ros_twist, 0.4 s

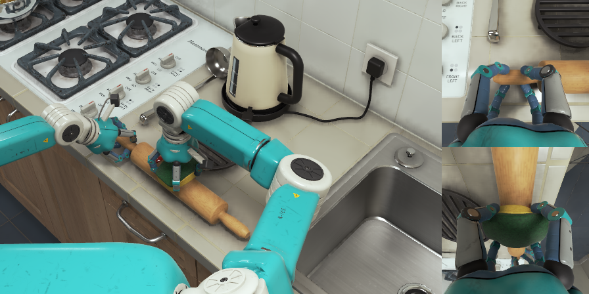R 536 -172 975, 9 6 -99, 1 100 6, 69, tips 0 -42 123, 41 0 123, 0 40 124, -41 0 124. L 657 -43 944, 47 -48 -74, -13 -87 47, 31, tips 0 21 122, 22 0 122, 0 -24 122, -21 0 122. Camera -344 -261 1964, 69 0 -72, -1 -100 -1

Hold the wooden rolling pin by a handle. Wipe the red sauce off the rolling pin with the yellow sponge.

right_twist: {linear: {x: 0.031, y: 0.031, z: 0.002}, angular: {x: 0.00, y: 0.00, z: 0.00}}
right_gripper: {position: 0.054}
right_thumb: {thumb_x: 0.000, thumb_y: -0.003, thumb_z: 0.000}
right_index: {index_x: 0.000, index_y: 0.000, index_z: 0.000}
right_middle: {middle_x: 0.000, middle_y: 0.000, middle_z: 0.000}
right_ring: {ring_x: 0.000, ring_y: 0.000, ring_z: 0.000}
left_twist: {linear: {x: 0.000, y: 0.000, z: 0.000}, angular: {x: 0.00, y: 0.00, z: 0.00}}
left_gripper: {position: 0.016}
left_thumb: {thumb_x: 0.000, thumb_y: -0.008, thumb_z: -0.003}
left_index: {index_x: -0.011, index_y: 0.000, index_z: -0.006}
left_middle: {middle_x: 0.000, middle_y: 0.015, middle_z: -0.008}
left_ring: {ring_x: 0.013, ring_y: 0.000, ring_z: -0.008}
